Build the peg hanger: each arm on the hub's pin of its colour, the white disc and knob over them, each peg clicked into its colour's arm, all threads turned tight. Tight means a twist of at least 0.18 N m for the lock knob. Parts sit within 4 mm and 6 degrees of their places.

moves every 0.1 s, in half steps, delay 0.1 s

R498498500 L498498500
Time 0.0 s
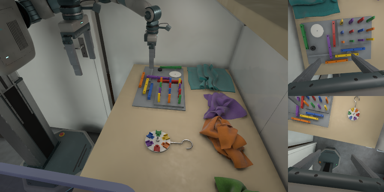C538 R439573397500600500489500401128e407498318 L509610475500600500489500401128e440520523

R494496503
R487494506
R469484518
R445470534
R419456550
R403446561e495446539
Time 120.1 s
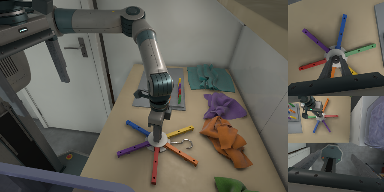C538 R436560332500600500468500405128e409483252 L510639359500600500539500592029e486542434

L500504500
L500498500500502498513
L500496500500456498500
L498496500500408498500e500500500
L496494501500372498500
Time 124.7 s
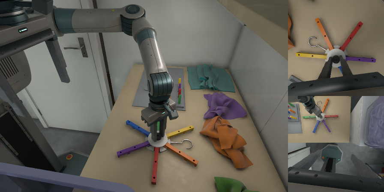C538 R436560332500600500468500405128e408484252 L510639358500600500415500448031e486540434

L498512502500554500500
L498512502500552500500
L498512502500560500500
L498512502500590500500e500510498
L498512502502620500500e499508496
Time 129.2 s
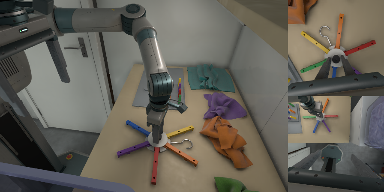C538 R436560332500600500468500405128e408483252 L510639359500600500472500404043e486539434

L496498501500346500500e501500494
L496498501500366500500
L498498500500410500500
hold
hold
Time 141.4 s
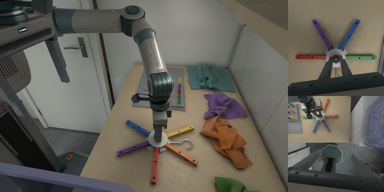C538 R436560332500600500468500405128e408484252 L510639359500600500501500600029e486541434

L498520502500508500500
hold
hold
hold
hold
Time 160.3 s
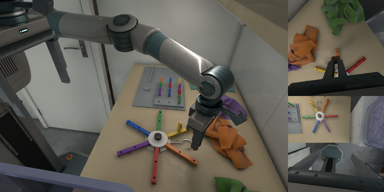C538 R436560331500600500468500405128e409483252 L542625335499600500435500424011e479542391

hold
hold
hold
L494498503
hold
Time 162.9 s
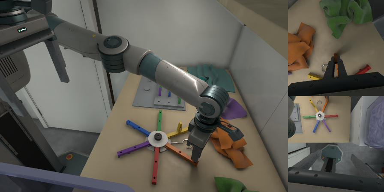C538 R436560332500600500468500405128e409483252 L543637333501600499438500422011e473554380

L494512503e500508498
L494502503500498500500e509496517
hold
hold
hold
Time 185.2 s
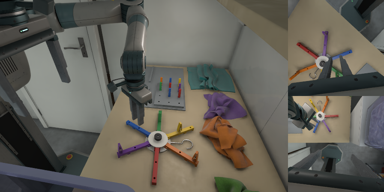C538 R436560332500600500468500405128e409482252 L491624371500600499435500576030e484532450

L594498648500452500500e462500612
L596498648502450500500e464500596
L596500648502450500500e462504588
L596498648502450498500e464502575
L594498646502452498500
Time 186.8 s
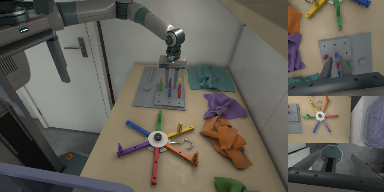C538 R436560332500600500468500405128e409482252 L532627432500600500401500516030e469535486

hold
hold
L496496499
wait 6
L497496496
hold
hold
hold
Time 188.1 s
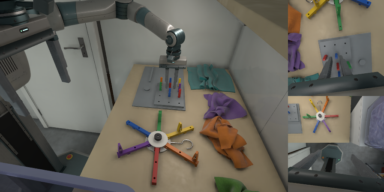C538 R436560332500600500468500405128e409482252 L532627432500600499401500516030e469535486

hold
L496512499502502500500
L493528497
L493544497
L496548499
L496542499
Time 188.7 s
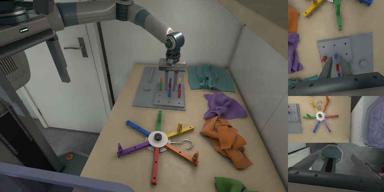C538 R436560332500600500468500405128e409482252 L531631431500600500401500516030e470537485

L496530499
L496518499
L498510498
hold
hold
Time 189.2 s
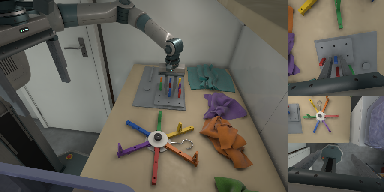C538 R436560332500600500468500405128e409482252 L531637431500600500401500516030e470540484

hold
L498496498500500500470
hold
hold
hold
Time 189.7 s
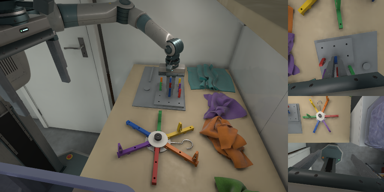C538 R436560332500600500468500405128e409482252 L531637431500600500401500517011e470540484

hold
L496498501
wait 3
L498476498
L493456493500498500500
L478438479500488500500
Re502504500 L457438461500476500500e499468504
L426454434500458500500e500474500
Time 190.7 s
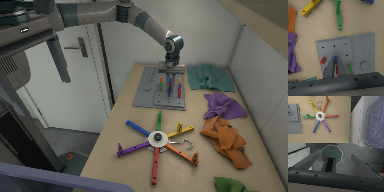C538 R436560332500600500468500405128e409482252 L531632431500600500401500515011e470538485

L397474410500442500500e506478489
L376488391500432502500
L366496381500424502500
L363496377500422502500
L361498376498420502500
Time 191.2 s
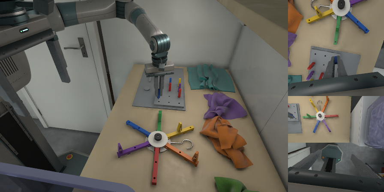C538 R436560332500600500468500405128e409483252 L512627414501600500403501477011e470534484

L364498379498422500500e536504429
L369498385498424500500e539504418
L385498400498434500500e535506421
L405500419498446502500e529510432
L436500444498464502500e520508450
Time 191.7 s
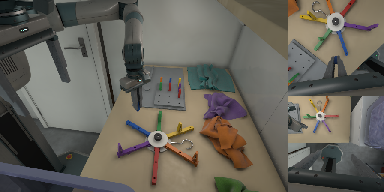C538 R436560332500600500468500405128e409482252 L486627390501600501427501432011e477534471

L460498466498478502500
hold
hold
hold
hold
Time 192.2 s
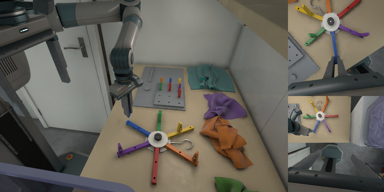C538 R436560332500600500468500405128e409482252 L478627383500600500439500420011e479535464

hold
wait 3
L500512498
L500526498
L500536498502502498500
L500538498
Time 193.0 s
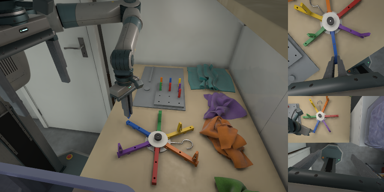C538 R436560332500600500468500405128e409482252 L478629383500600500439500420011e480536464

L498534498
L498528500
L498526500500500500500
L498526500
L498528500
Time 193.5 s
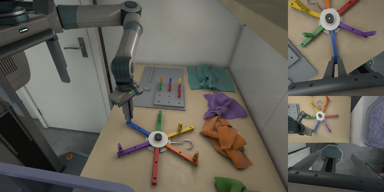C538 R436560332500600500468500405128e409482252 L478636383500600501439501421011e480540463

L498532500
L498532500
L498524500
L498512500
L498504500
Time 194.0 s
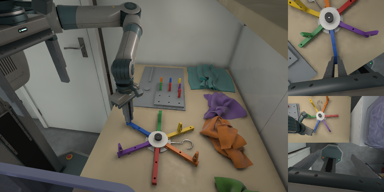C538 R436560332500600500468500405128e409482252 L478637383501600501439501421011e480542462

L498502500
hold
hold
hold
L498498500
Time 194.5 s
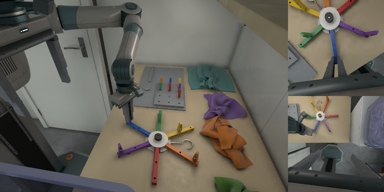C538 R436560332500600500468500405128e409482252 L478637383500600501439501421011e480542462

hold
hold
hold
L498498500500500500519
hold
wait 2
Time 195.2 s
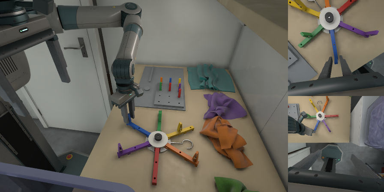C538 R436560332500600500468500405128e409482252 L478637383500600500439500421030e480542463

L498492498
L498476498
L500456500
L505436505500502500500
L519430515500510500500
L544444533500522500500
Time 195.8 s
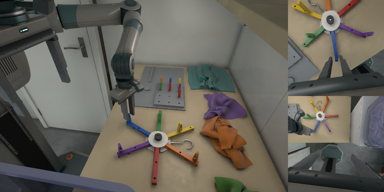C538 R436560332500600500468500405128e409482252 L479631383500600500438500421030e480539464

L574466554500534500500
L602486574500548500500e477484555
L620494587500556500500
L630498593500560498500
L634498597500562498500
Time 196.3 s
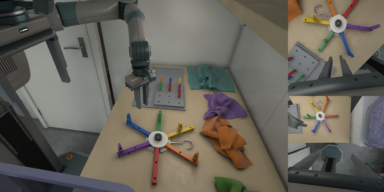C538 R436560332500600500468500405128e409482252 L496625395500600500419500441030e476534473

L635498599500564498500
L635496599502564498500
L635496599502564498500e498506502
L632498595502564498500e506506489
L625498590500560498500e509508482
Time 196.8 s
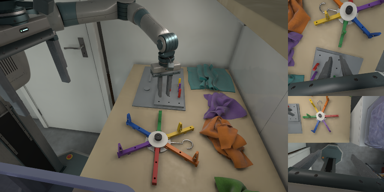C538 R436560332500600500468500405128e409482252 L523625415499600500402499481030e473535480

L611500578500554498500
L588502562502542498500
L562504544502532498500
L537504526
L518502513502510498500
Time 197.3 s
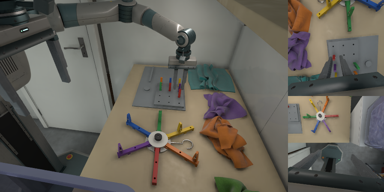C538 R436560332500600500468500405128e409482252 L543626429499600499401499512030e474537476

hold
hold
hold
hold
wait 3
L497514496500504500500
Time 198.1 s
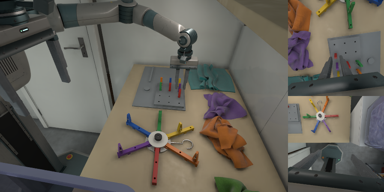C538 R436560332500600500468500405128e409482252 L545627430500600500401500515030e475538475

L499530496500508500500
L499544496
L500546498
L498540498
L498532498
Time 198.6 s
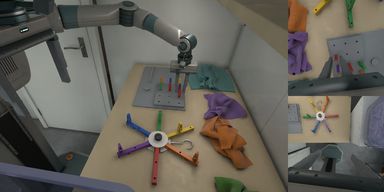C538 R436560332500600500468500405128e409482252 L545633429500600500402500518030e476541474

L498518498500500498500
L498510498
hold
hold
hold
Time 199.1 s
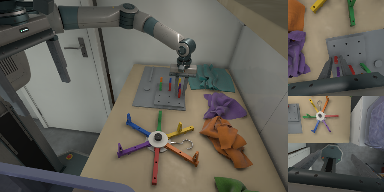C538 R436560332500600500468500405128e409482252 L545637429500600500402500518030e476544473

L496496499500500500470
hold
hold
hold
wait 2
L498478498
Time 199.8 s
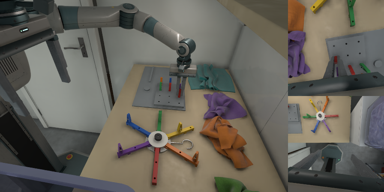C538 R436560332500600500468500405128e409482252 L545637429500600500402500518011e476544473

L497460494e503478495
L490442479
L481438459
L468450422
L458470387
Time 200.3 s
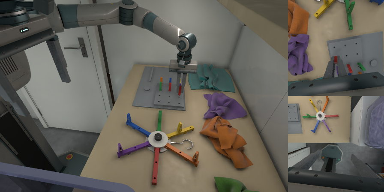C538 R436560332500600500468500405128e409482252 L544629426500600500402500518011e476539474

L448486361500498500500e528490436
L443494345e531490422
L440496340
L438496338
L438496338500498500500
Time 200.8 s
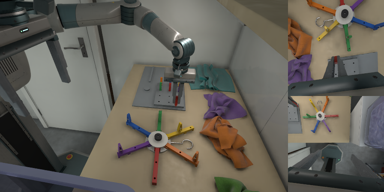C538 R436560332500600500468500405128e409482252 L534627398501600500402501517011e480536463

L438498338e527504386
L440498338e522502381
L440498338498498500500e519500375
L438498338
L438496338498498500500
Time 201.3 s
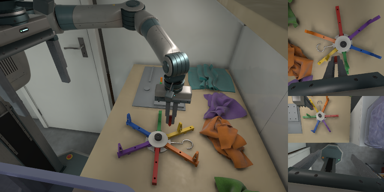C538 R436560332500600500468500405128e409482252 L522627366500600500401500516011e485536442

L438496338
L438498338500498500500e492514357
L441498344e485508352
L444498353
L452498376
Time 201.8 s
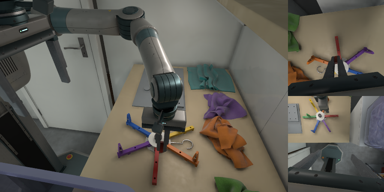C538 R436560332500600500468500405128e409482252 L511627334500600500401500515011e485538415

L461498403
L475498435
L486498464498498500500
hold
hold
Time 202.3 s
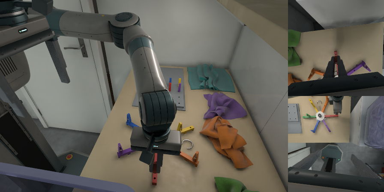C538 R436560331500600500468500405128e409482252 L505627317500600500401500514011e481539397

hold
L496498501
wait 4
L499498504
hold
L499498506
L499498504
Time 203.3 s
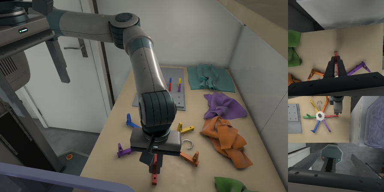C538 R436560331500600500468500405128e409482252 L505627317500600500401500514011e481540397

hold
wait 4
L498512500500500498500
L500526500
L500536500
L500536500
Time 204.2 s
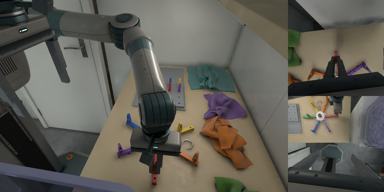C538 R436560331500600500468500405128e409482252 L505628317500600500401500514011e481541397

L498532500
L498528502
L498526502e496512487
L498526502e496514487
L498526502
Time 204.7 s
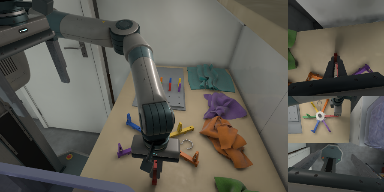C538 R436560331500600500468500405128e409482252 L505635317500600500401500514011e480545396

L498532502
L498530502
L498526502
L498510502
L498502502
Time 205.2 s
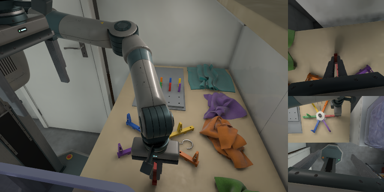C538 R436560332500600500468500405128e409482252 L505637317501600500401501514011e480546395

L498498502
hold
hold
hold
hold
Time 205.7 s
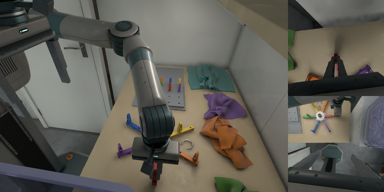C538 R436560331500600500468500405128e409482252 L505637317500600500401500514011e480546395

hold
hold
hold
L498498502500500500519
hold
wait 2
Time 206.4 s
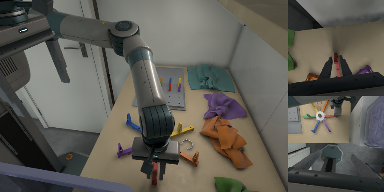C538 R436560331500600500468500405128e409482252 L505637317500600500401500514030e480546395

L496490501
L496472503
L499448504
L500426514
L501420532
L506438568e519456566
